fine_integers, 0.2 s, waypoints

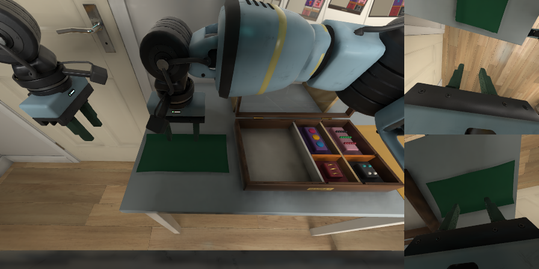R 459 50 89, 0 1 -100, 1 100 1, 58. L 459 272 115, 0 1 -100, -100 1 0, 36. Base. Head 0 52. Camera 223 0 392, 62 0 -78, 0 -100 0
45891,5050,8868,191,31412,140,5755,45894,27165,11510,-22124,22254,92,3552,0,0,0,4,8997

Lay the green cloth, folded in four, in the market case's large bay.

45930,5090,6960,350,31424,137,5755,45898,27165,11505,-22123,22249,85,3552,-8,35,-1,4,8854
